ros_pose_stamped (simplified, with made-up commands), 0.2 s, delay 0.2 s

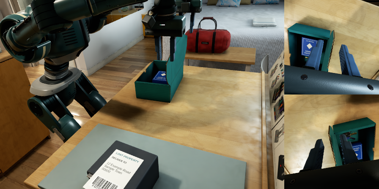R 577 -160 205, -2 6 -100, -100 1 2, 32. L 578 152 208, -2 -5 -100, 100 -1 -2, 32. Base. Camera 760 -775 450, -36 78 -51, 93 37 -8
right_pose: {position: {x: 0.5769, y: -0.1603, z: 0.2055}, orientation: {x: -0.705, y: 0.709, z: 0.027, w: 0.014}}
right_gripper: {position: 0.0320}
left_pose: {position: {x: 0.5781, y: 0.1525, z: 0.2078}, orientation: {x: 0.711, y: 0.703, z: -0.022, w: 0.011}}
left_gripper: {position: 0.0322}
base: {forward: 0.0000, left: 0.0000, turn_left: 0.000}

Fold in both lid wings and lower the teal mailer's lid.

right_pose: {position: {x: 0.5763, y: -0.1545, z: 0.1776}, orientation: {x: -0.704, y: 0.709, z: 0.027, w: 0.015}}
right_gripper: {position: 0.0093}
left_pose: {position: {x: 0.5771, y: 0.1459, z: 0.1784}, orientation: {x: 0.711, y: 0.703, z: -0.023, w: 0.012}}
left_gripper: {position: 0.0086}
base: {forward: 0.0000, left: -0.0001, turn_left: 0.000}
